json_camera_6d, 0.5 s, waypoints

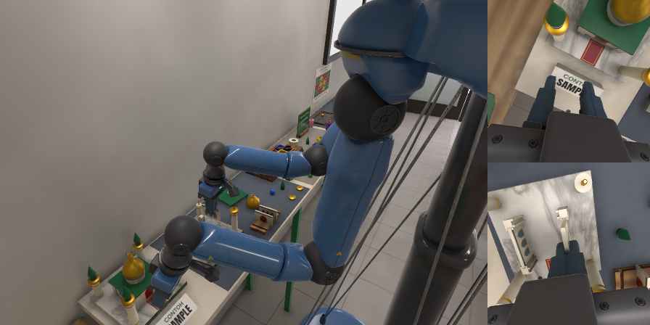R -109 158 1018, -12 82 56, 50 -44 75, 4. L -191 313 720, -32 77 55, 28 -48 83, 34. Base. Camera 754, -1 -86 -50
{"right": {"position": [-0.109, 0.158, 1.018], "rotation": [-0.860, -0.371, 0.351, 0.496, -0.442, 0.748], "gripper": 0.004}, "left": {"position": [-0.191, 0.313, 0.720], "rotation": [-0.902, -0.427, 0.063, 0.284, -0.478, 0.831], "gripper": 0.034}, "base": [0.000, 0.000, 0.000]}

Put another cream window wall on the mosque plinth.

{"right": {"position": [-0.110, 0.167, 1.022], "rotation": [-0.857, -0.386, 0.340, 0.496, -0.443, 0.747], "gripper": 0.000}, "left": {"position": [-0.191, 0.313, 0.720], "rotation": [-0.902, -0.427, 0.063, 0.284, -0.478, 0.831], "gripper": 0.034}, "base": [0.000, 0.000, 0.000]}
